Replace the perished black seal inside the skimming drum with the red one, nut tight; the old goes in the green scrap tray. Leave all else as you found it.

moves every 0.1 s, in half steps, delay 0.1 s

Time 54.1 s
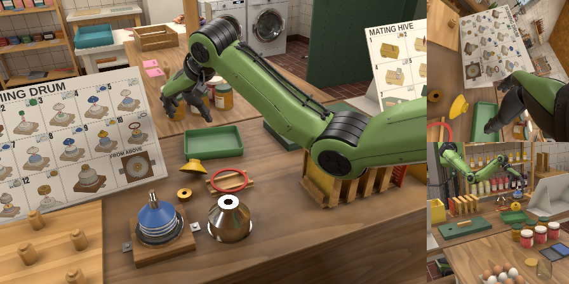C532 R480575423518590539409500542087t515497625i521598626m504600625r487599622e548566363

R515500542510498497500t500497499i500502500
Rt500498499i500501500
hold
R499500498500500500500
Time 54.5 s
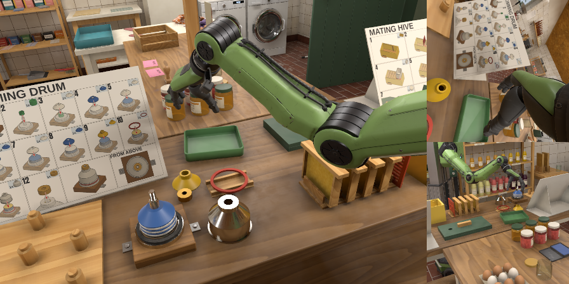C532 R481575426519589542409500541089t515495624i521599626m504600625r487599622e549565365

hold
R499500498t500496500i500504500m500503500r500504500
R492500474495500503500t500493499i500507499m500507500r500508500
R483500445489502504500
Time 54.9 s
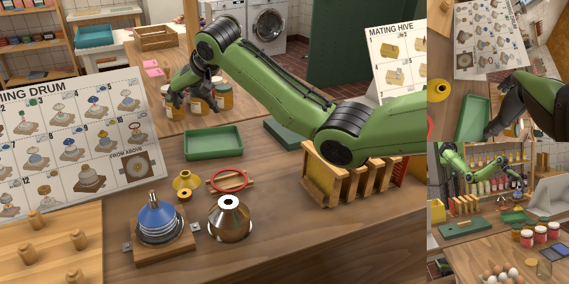C532 R480575425518590541409500542096t515491624i521604625m504603626r487604622e549565364

R474500418483502507500
R470500402482502508500
R468502394480500509500
R467502392478500510500
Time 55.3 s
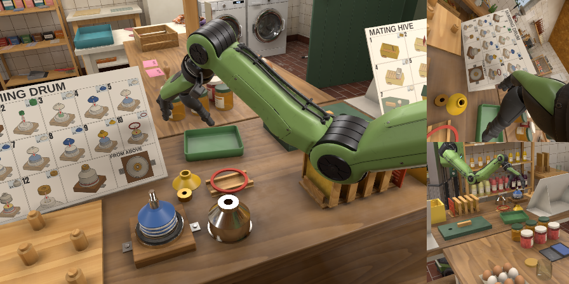C532 R474575406513595529409500542096t515488623i521604625m504606625r487607622e545569357

R467502392478500510500
R466502391478500510500
R464500392478498510500
R464502392478496510500
